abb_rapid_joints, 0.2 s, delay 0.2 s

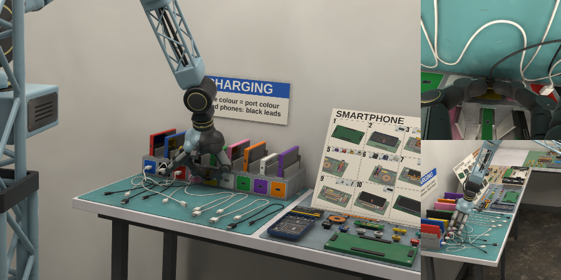R joints 18 60 -16 95 -104 -18 8, 759 -359 37, 35 -8 -93, 23 97 1, 8, tips 0 -18 159, 30 127 155, 0 13 161, -30 126 155. Torso joints 645. Camera -938 -542 495, 97 10 -20, 12 -99 5
MoveAbsJ [17.5,59.6,-16.2,95.5,-103.6,-18.4,8.0], vmax, fine, tool0;
g_MoveTo 7.8;
Set_thumb [0.0,-17.8,158.6];
Set_index [30.3,126.5,155.3];
Set_middle [0.0,13.4,161.3];
Set_ring [-30.3,126.4,154.8];
Set_torso [644.6];

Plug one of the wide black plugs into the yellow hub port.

MoveAbsJ [17.8,59.3,-16.0,96.3,-103.2,-18.0,7.5], vmax, fine, tool0;
g_MoveTo 0.0;
Set_thumb [0.0,-6.6,151.3];
Set_index [30.3,126.5,155.4];
Set_middle [0.0,-3.7,151.1];
Set_ring [-30.3,123.9,158.1];
